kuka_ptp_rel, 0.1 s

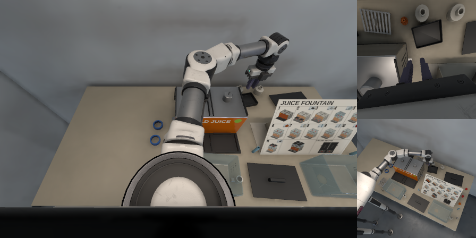R joints 4 92 96 62 86 85 103, 776 -377 190, 0 0 -100, 20 -98 1, 20. Torso joints 669. Base. Head 0 58. Camera 239 0 726, 53 0 -85, 0 -100 0

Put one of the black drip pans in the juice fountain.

PTP_REL {A1 -3.13, A2 0.52, A3 -0.13, A4 2.64, A5 0.05, A6 -0.07, A7 1.11}
